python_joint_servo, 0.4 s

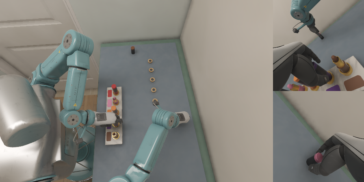R joints 115 13 -93 63 -112 69 -125, 725 -75 46, 0 0 -100, 100 -1 0, 20, tips 15 22 125, 15 72 125, 6 44 74. L joints 144 5 -98 129 76 -90 125, 419 -21 86, 20 0 -98, -98 0 -20, 26, tips 15 -18 124, 15 -75 125, 6 -43 69. Torso joints 146. Base. Camera 501 -217 799, 8 43 -90, 97 -24 -3
right.servo_j([2.009, 0.235, -1.630, 1.099, -1.947, 1.209, -2.185])
right.gripper.move(0.020)
right.move_thumb(0.015, 0.022, 0.125)
right.move_index(0.015, 0.072, 0.125)
right.move_middle(0.006, 0.044, 0.074)
left.servo_j([2.513, 0.092, -1.708, 2.258, 1.321, -1.570, 2.178])
left.gripper.move(0.026)
left.move_thumb(0.015, -0.018, 0.124)
left.move_index(0.015, -0.075, 0.125)
left.move_middle(0.006, -0.043, 0.069)
torso.move(0.146)
base.move(0.000, 0.000, 0.000)

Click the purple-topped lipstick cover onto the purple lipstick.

right.servo_j([2.009, 0.232, -1.630, 1.094, -1.947, 1.208, -2.187])
right.gripper.move(0.009)
right.move_thumb(0.015, 0.032, 0.125)
right.move_index(0.015, 0.064, 0.126)
left.servo_j([2.523, 0.112, -1.680, 2.249, 1.360, -1.568, 2.142])
left.move_middle(0.005, -0.043, 0.080)
